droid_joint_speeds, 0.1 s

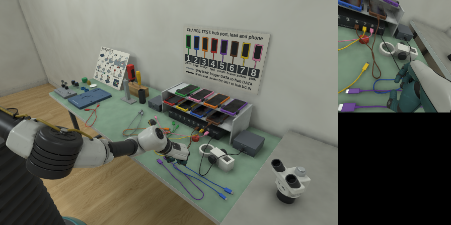R joints -28 70 80 34 -32 84, 337 -688 810, 16 10 -98, 50 -86 -1, 8, tips 17 31 106, 18 64 108, 6 43 74, -10 41 66, -21 39 60. Torso joints 359. Base. Camera -268 -853 1442, 81 26 -52, 28 -96 -4

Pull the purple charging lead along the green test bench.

[0.49, -0.24, -0.14, 1.02, 0.12, -2.00, 0.92, 0.000, 0.000, 0.000, 0.000, 0.000, 0.000, 0.000, 0.000, 0.000, 0.000, 0.000, 0.000, 0.000, 0.000, 0.000, 0.000, 0.000, 0.000, 0.00]
